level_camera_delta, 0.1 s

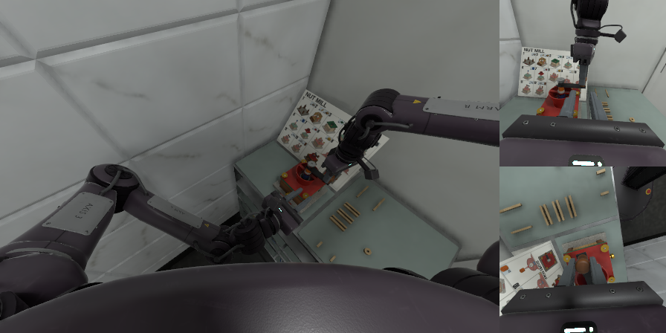R 284 522 320, 0 100 0, -90 0 -44, 26. L 161 483 229, 78 17 60, 61 0 -79, 26. Base. Camera 741, 0 82 57, 100 0 0

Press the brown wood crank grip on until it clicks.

R499498499501501500474 L500500500 B500500500
